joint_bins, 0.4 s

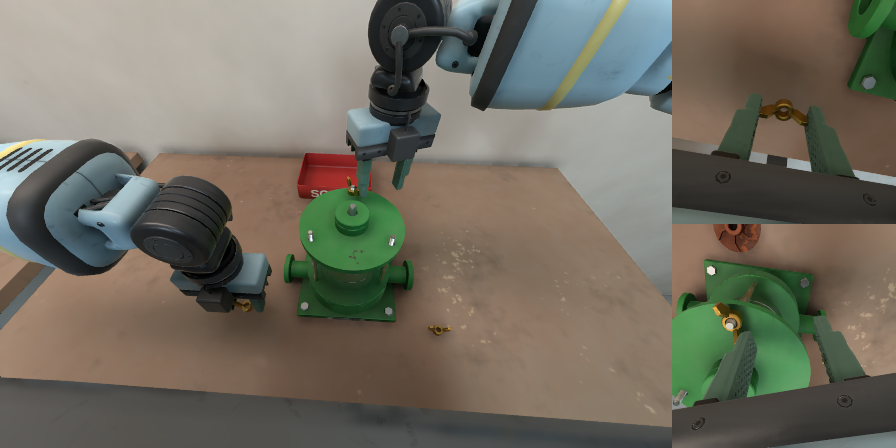R joints 136 19 -98 90 -72 89 -130, 504 -50 215, 1 0 -100, 35 -94 0, 52. L joints 123 46 -101 137 88 -82 91, 343 165 85, 0 0 -100, 1 -100 0, 39. Torso joints 403. Base. Camera 192 4 484, 64 4 -77, 6 -100 0

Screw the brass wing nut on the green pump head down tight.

126 114 130 115 127 129 126 120 128 127 128 128 128 128 129 55 128 128 128 128
